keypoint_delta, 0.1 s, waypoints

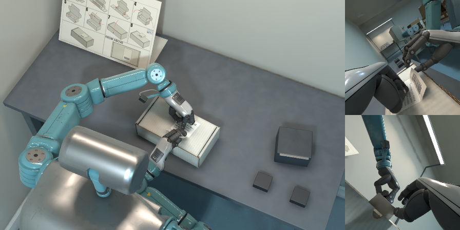R 4 1532 854, 66 37 66, 25 -93 27, 20, tips 15 29 124, 21 65 126, 4 64 126. L 17 1562 913, 9 96 -26, -83 21 52, 0, tips 21 -44 80, 18 -47 124, 6 -44 74. Base. Camera 2454, -1 85 52, 100 1 0

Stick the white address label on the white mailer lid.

R497501494501496501499504499t500500500i500500500m500500500 L499506500500499501500499501t501500501i500499501m500500501 B500500500
